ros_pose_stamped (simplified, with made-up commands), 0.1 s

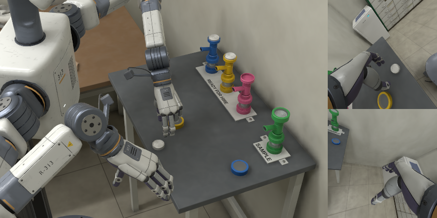R 400 -330 319, 0 0 -100, 100 0 0, 96, tips 15 -12 123, 21 106 124, 4 106 125, -13 107 122, -28 104 102. L 382 132 74, 0 1 -100, -45 89 1, 61, tips 15 -9 124, 24 -85 125, 6 -85 125, -10 -40 66, -21 -39 60. Base. Camera 561 -1046 1186, -11 74 -66, 99 14 -1
right_pose: {position: {x: 0.3998, y: -0.3295, z: 0.3190}, orientation: {x: 0.707, y: 0.707, z: 0.000, w: 0.000}}
right_gripper: {position: 0.0960}
right_thumb: {thumb_x: 0.0149, thumb_y: -0.0120, thumb_z: 0.1231}
right_index: {index_x: 0.0211, index_y: 0.1056, index_z: 0.1242}
right_middle: {middle_x: 0.0039, middle_y: 0.1063, middle_z: 0.1253}
right_ring: {ring_x: -0.0125, ring_y: 0.1067, ring_z: 0.1216}
right_little: {little_x: -0.0281, little_y: 0.1044, little_z: 0.1022}
left_pose: {position: {x: 0.3823, y: 0.1317, z: 0.0736}, orientation: {x: 0.230, y: -0.973, z: -0.004, w: 0.000}}
left_gripper: {position: 0.0608}
left_thumb: {thumb_x: 0.0151, thumb_y: -0.0090, thumb_z: 0.1242}
left_index: {index_x: 0.0239, index_y: -0.0848, index_z: 0.1251}
left_middle: {middle_x: 0.0062, middle_y: -0.0848, middle_z: 0.1254}
left_ring: {ring_x: -0.0097, ring_y: -0.0403, ring_z: 0.0659}
left_little: {little_x: -0.0209, little_y: -0.0392, little_z: 0.0598}
base: {forward: 0.0000, left: 0.0000, turn_left: 0.000}

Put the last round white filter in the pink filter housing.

right_pose: {position: {x: 0.4000, y: -0.3299, z: 0.3191}, orientation: {x: 0.707, y: 0.707, z: 0.000, w: 0.000}}
left_pose: {position: {x: 0.3669, y: 0.1087, z: 0.0436}, orientation: {x: 0.153, y: -0.988, z: 0.002, w: 0.002}}
left_gripper: {position: 0.0607}
left_thumb: {thumb_x: 0.0151, thumb_y: -0.0090, thumb_z: 0.1243}
left_index: {index_x: 0.0239, index_y: -0.0852, index_z: 0.1251}
left_middle: {middle_x: 0.0060, middle_y: -0.0842, middle_z: 0.1247}
left_little: {little_x: -0.0206, little_y: -0.0392, little_z: 0.0599}
